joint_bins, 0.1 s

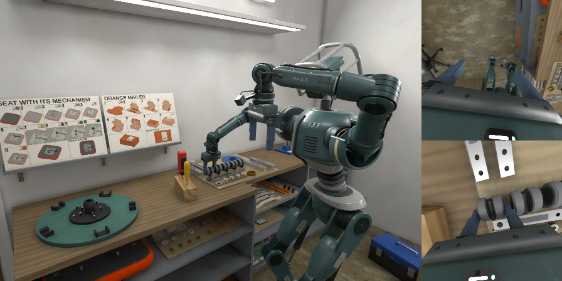R joints 97 76 -117 101 76 -70 98, 418 -458 853, 6 -18 -98, -93 -38 1, 53. L joints 143 39 -119 92 129 -97 45, 431 213 1202, 0 0 -100, 0 -100 0, 110. Torso joints 390. Base. Camera 794 935 1408, -26 -93 -25, -96 26 1

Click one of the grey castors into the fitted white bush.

128 128 128 128 128 129 128 122 128 128 128 128 128 128 128 255 128 128 128 128
